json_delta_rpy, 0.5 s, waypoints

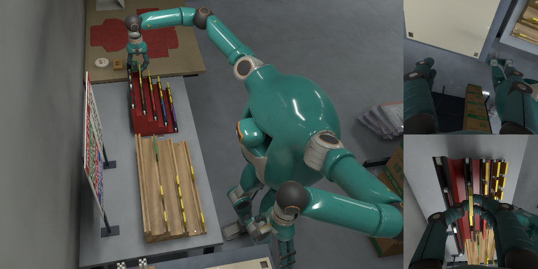R 381 -620 1018, -1 0 -100, -97 25 1, 0, tips 0 -9 145, 12 9 146, -12 9 146. L 332 407 1155, 0 0 -100, 0 -100 0, 126, tips 0 75 145, 12 -74 147, -12 -74 147. Base. Camera 717 689 2083, -30 -58 -76, -90 42 4

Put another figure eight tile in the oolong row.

{"right": {"position": {"x": 0.0, "y": 0.0, "z": -10.0}, "rotation": {"roll": -0.2, "pitch": -0.2, "yaw": 0.0}, "thumb": {"thumb_x": 0.0, "thumb_y": 15.2, "thumb_z": -8.0}, "index": {"index_x": 0.0, "index_y": -11.8, "index_z": -5.4}, "middle": {"middle_x": 0.0, "middle_y": -13.8, "middle_z": -5.9}}, "left": {"position": {"x": 0.1, "y": -0.3, "z": 0.1}, "rotation": {"roll": -0.1, "pitch": 0.2, "yaw": 0.0}}, "base": {"forward": -0.2, "left": 0.0, "turn_left": 0.0}}
